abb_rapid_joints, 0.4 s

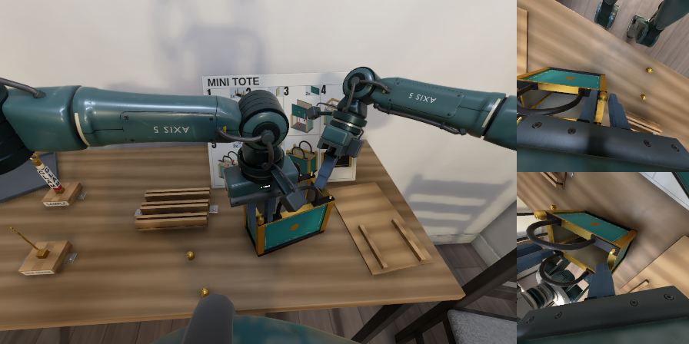R joints 85 46 -92 80 -61 89 -11, 461 -204 137, -36 38 -85, 59 -61 -52, 0. L joints 95 5 -97 94 -86 83 97, 388 -59 142, 0 0 -100, -14 99 0, 21. Torso joints 390. Base. Head -9 43. Camera 110 -12 523, 72 -11 -69, -15 -99 0
T_ROB_R: MoveAbsJ [85.1,45.8,-91.9,80.4,-61.2,89.4,-10.8], vmax, fine, tool0;
T_ROB_R: g_MoveTo 0.0;
T_ROB_L: MoveAbsJ [94.5,5.2,-97.5,94.2,-86.0,82.7,96.5], vmax, fine, tool0;
T_ROB_L: g_MoveTo 21.4;
Set_torso [390.4];
Set_base [0.0,0.0,0.0];
Set_head [-8.8,43.4];

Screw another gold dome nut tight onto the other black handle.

T_ROB_R: MoveAbsJ [84.9,45.9,-92.0,80.4,-61.4,89.3,-10.9], vmax, fine, tool0;
T_ROB_L: MoveAbsJ [96.1,4.8,-99.0,94.0,-84.4,81.2,148.3], vmax, fine, tool0;
Set_base [-0.1,0.1,0.0];
Set_head [-8.9,43.4];
